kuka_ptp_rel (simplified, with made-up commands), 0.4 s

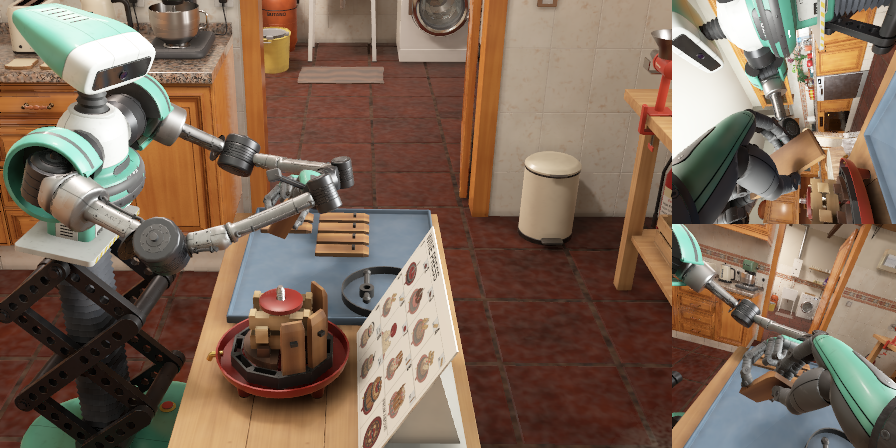R joints 77 22 -45 60 119 -97 -46, 520 -42 237, -44 36 -82, 0 92 40, 7, tips 15 34 124, 24 56 125, 6 56 125, -10 41 57, -21 41 52. L joints 62 22 -45 67 136 -96 -139, 486 -11 182, -1 -94 -35, 90 15 -40, 39, tips 15 -19 124, 24 -73 126, 7 -73 125, -10 -42 56, -22 -42 51. Torso joints 226. Base. Camera 900 -1619 1030, -16 87 -46, 98 18 0

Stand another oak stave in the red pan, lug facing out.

R: GRIP(0.0)
R: SET_thumb({thumb_x 0.8, thumb_y 0.5, thumb_z 0.0})
R: SET_index({index_x -0.3, index_y 0.9, index_z 0.0})
R: SET_middle({middle_x 0.7, middle_y -0.1, middle_z 0.9})
R: SET_ring({ring_x -0.2, ring_y 0.9, ring_z -0.4})
R: SET_little({little_x -0.6, little_y 1.5, little_z -1.3})
L: PTP_REL {A1 0.00, A2 0.13, A3 0.09, A4 0.07, A5 0.06, A6 -0.10, A7 0.07}
L: GRIP(42.9)
L: SET_thumb({thumb_x -1.1, thumb_y 16.2, thumb_z 2.9})
L: SET_index({index_x 1.0, index_y -9.4, index_z 1.3})
L: SET_middle({middle_x 0.3, middle_y -9.2, middle_z 2.1})
